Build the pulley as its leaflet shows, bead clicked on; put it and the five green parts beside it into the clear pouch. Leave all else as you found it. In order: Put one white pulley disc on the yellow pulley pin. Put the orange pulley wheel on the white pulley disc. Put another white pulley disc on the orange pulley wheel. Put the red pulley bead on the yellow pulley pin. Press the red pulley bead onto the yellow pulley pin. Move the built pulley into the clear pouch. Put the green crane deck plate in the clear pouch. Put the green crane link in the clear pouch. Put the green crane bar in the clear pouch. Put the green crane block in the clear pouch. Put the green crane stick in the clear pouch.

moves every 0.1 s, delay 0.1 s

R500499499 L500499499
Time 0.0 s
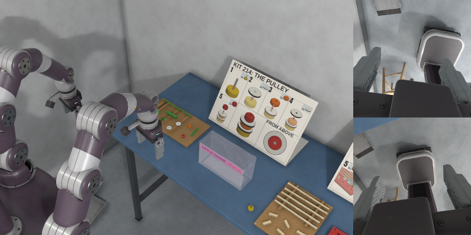C545 R478780485500600500566500425094e450690431 L397792538501600501567500425094e378687490

B503499496
B512496486
B524492473
B535488460
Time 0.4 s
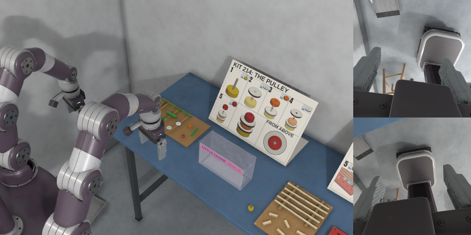C545 R488780482501600500562500421094e456690431 L410792539501600501562500422094e386687493

B545485448
B552482440
R501500499 B556480435
B558479433
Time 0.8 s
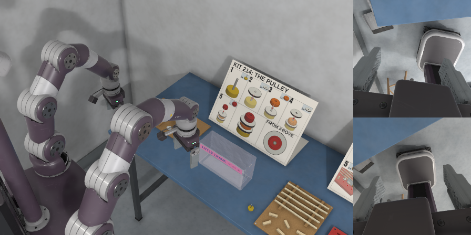C545 R519780472500600500548500412094e480690425 L452792541501600500549500413094e423687499

B557479433
B554480437
B548482443
B540486452
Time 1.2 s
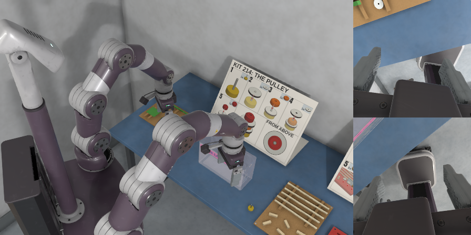C545 R553781453500600500530500405094e505690415 L500792534500600500531500405094e463687498

B531490464
B520494478
B508497491
hold
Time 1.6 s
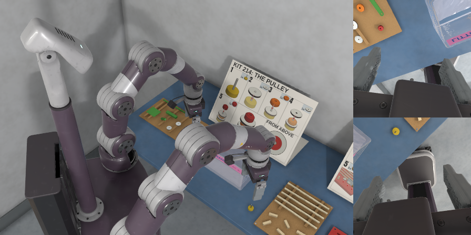C545 R564780444500600500523500403094e514690409 L518792528501600500523500403094e478687496

hold
hold
hold
hold
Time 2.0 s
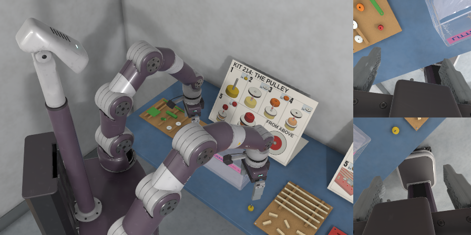C545 R564780444500600500523500403094e514690410 L517792529501600500524500403094e478687496

hold
hold
R498499492 L494503505500504500460
R498499484 L491509511500510500460
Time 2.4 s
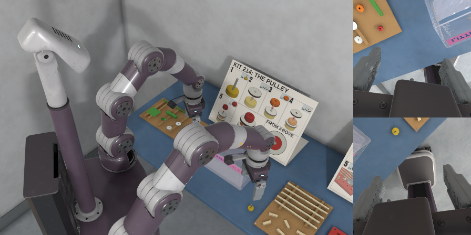C545 R564780443500600500523500403094e514690409 L516793530501600500521500402093e478688497

R497499472 L488514517500514500460
R495499460 L485518521500517500475
R494499454 L483519522500518500500
R494499452 L482518523501519500500
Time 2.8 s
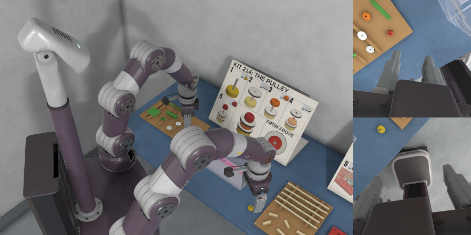C545 R562780425500600501523501403094e511685401 L509802540500600499493499400037e479692504

R494499453 L482518523501519500500
R494499456 L483519524501518500500
R496499467 L483519523501518500500
R497499479 L483519524501519500500
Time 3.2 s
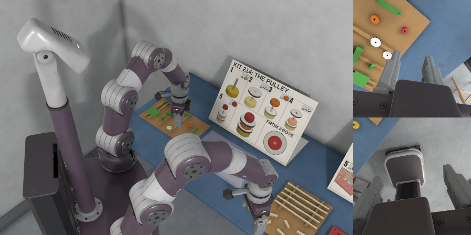C545 R561780410500600501523501403094e508682392 L503809549500600499469499405037e478698514

R498499490 L483519524501519500500
L483519523501519500500
L483518523501518500500
L485517521501516500500
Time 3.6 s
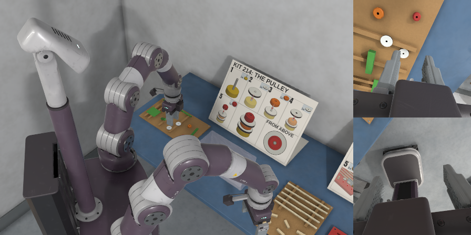C545 R560780408500600500523500403094e507682391 L495819561500600499440499420037e476705523

L490514513501511500500
L494511506501506500500
L497505502
L499501500
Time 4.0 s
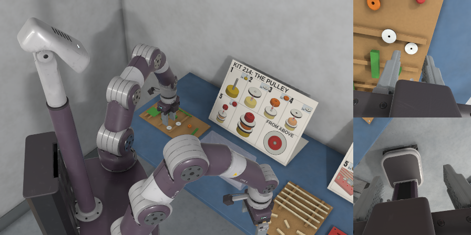C545 R560780408500600500523500403094e507682392 L492824564500600499434499425037e475710527

hold
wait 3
R499499497 L499498498
L499497498
hold
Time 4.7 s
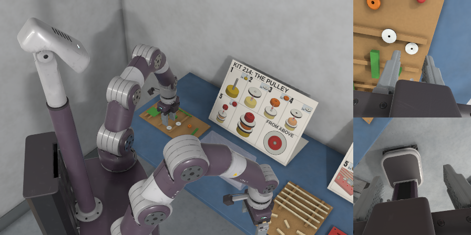C545 R560780407500600500523500403094e507681391 L492824564500600500434500425037e475710527

hold
hold
L499506500
L499514500
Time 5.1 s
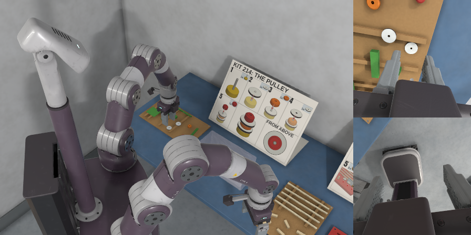C545 R560780407500600500523500403094e507681391 L492825564500600500434500425037e476711527

L499518500
L499519500
L499514499
L500507499
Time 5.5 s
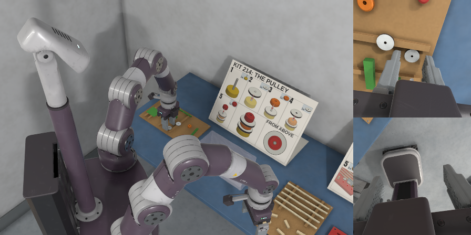C545 R560780407500600500523500403094e507681391 L492833564500600500434499425037e477716531

R499499498 L500503499
L499502499
hold
hold
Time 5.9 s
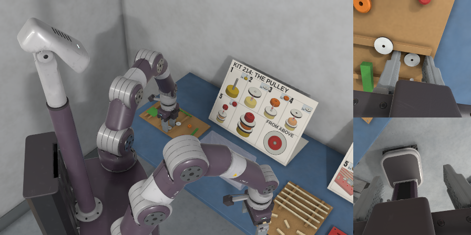C545 R560780407500600500523500403094e507681391 L492834564500600500434500425037e477717531

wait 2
L499499499500499500497
hold
L499499499500500500497
hold
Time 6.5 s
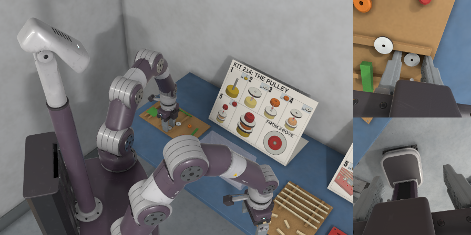C545 R560780407500600500523500403094e507681391 L492834564500600500435500424030e477717531

L500499499501500500497
hold
L500499499500500500497
hold
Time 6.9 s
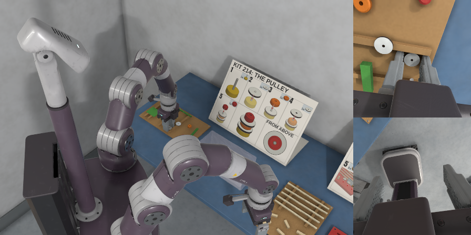C545 R560780407500600500523500403094e507681391 L492834564500600501435500424025e477717531

L499499499500500500497
hold
hold
hold
L499491499500500500492
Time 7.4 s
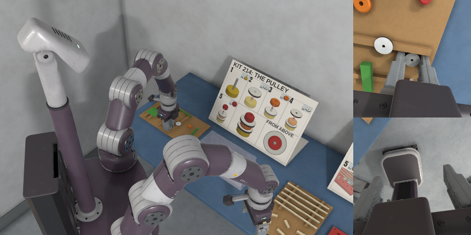C545 R560780407500600500523500403094e507681391 L492834564500600500435500424024e477717531

L500483497
L502480487500498500500
L504480475500496500500
L506486462500495500500
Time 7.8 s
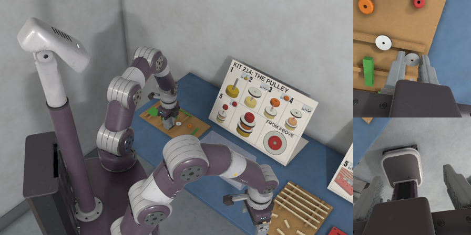C545 R560780407500600500523500403094e507681391 L494825557500600501438501422024e477710525

L507493453499493500500
L508496449499492500500
L509496449499492500500
L509496449499492500500
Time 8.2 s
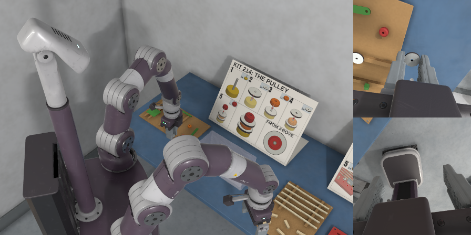C545 R560780407500600500523500403094e507681391 L498824535500600501448501415024e481703514

L510497449499492500500
L513497449499492500500
L517497451499492499500
L520498452499492499500
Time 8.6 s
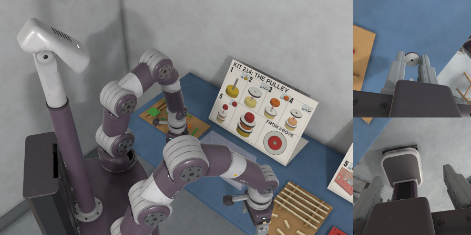C545 R560780407500600500523500403094e507681391 L505823514500600501458501409024e487700501

L523498454499492500500
L527498456499491500500
L530499458499491499500
L533499461499492499500
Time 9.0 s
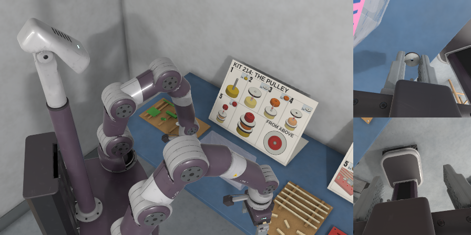C545 R560780407500600500523500403094e507681391 L518823495499600501471501404024e494700488

L536499463499492499500
L537500464499492499500
L538500464499492499500
L539500465499492499500
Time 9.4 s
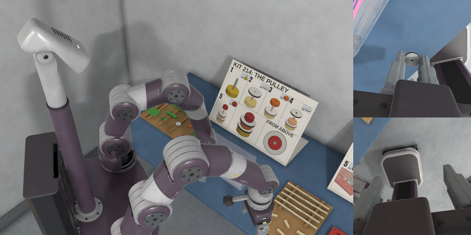C545 R560780407500600500523500403094e507681391 L532823481499600501481501402024e502703477

L539500465499492499500
L539500465499491499500
L540499467499491499500
L543499471499492499500
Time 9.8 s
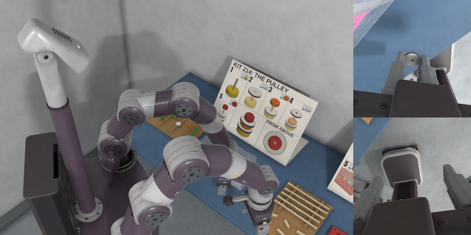C545 R560780407500600500523500403094e507681391 L552822465499600501496501400024e509709468

L545500476499492499500
L544500484500493499500
L540501490500494499500
L527504494499496499500
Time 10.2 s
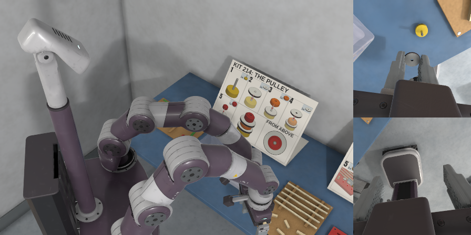C545 R560780407500600500523500403094e507681391 L570823458499600500506500400024e518719464

L513506497499498499500
L504504500
hold
hold
